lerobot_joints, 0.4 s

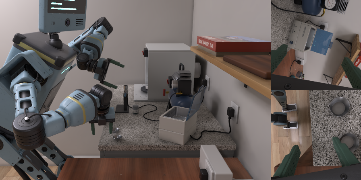R joints 69 65 -40 127 -90 89 -46, 388 -258 843, -6 34 -94, 99 16 0, 66. L joints 158 7 -111 135 -140 84 -144, 452 -40 1048, 90 -28 -33, 32 -9 94, 110. Torso joints 357. Camera 541 -1333 1345, 0 96 -27, 100 0 0
{"right_j1.pos": 68.8, "right_j2.pos": 65.1, "right_j3.pos": -39.6, "right_j4.pos": 127.1, "right_j5.pos": -89.9, "right_j6.pos": 88.7, "right_j7.pos": -46.2, "right_grip.pos": 60, "left_j1.pos": 158.0, "left_j2.pos": 7.3, "left_j3.pos": -110.5, "left_j4.pos": 134.7, "left_j5.pos": -140.3, "left_j6.pos": 84.3, "left_j7.pos": -144.4, "left_grip.pos": 100, "t1.pos": 357.4}

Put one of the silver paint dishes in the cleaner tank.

{"right_j1.pos": 70.5, "right_j2.pos": 62.7, "right_j3.pos": -40.2, "right_j4.pos": 123.7, "right_j5.pos": -90.4, "right_j6.pos": 90.3, "right_j7.pos": -47.5, "right_grip.pos": 60, "left_j1.pos": 158.0, "left_j2.pos": 7.3, "left_j3.pos": -110.6, "left_j4.pos": 134.6, "left_j5.pos": -140.3, "left_j6.pos": 84.3, "left_j7.pos": -144.4, "left_grip.pos": 100, "t1.pos": 357.4}
